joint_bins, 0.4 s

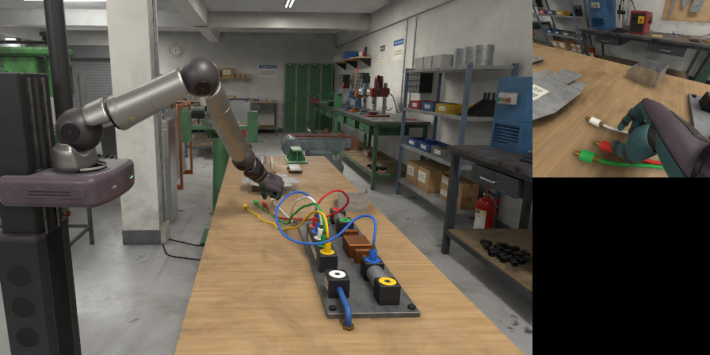R joints -2 67 40 92 24 -15 -21, 551 390 46, -13 53 -84, 97 23 0, 9, tips 15 30 124, 15 65 125, 6 43 74, -10 40 66, -21 39 59. Torso joints 770. Base. Camera 604 -1061 450, -4 97 -22, 100 5 1

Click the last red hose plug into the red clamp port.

129 128 128 128 127 128 128 24 128 128 128 128 128 128 128 128 128 128 128 128 128 128 128 128 128 128 128
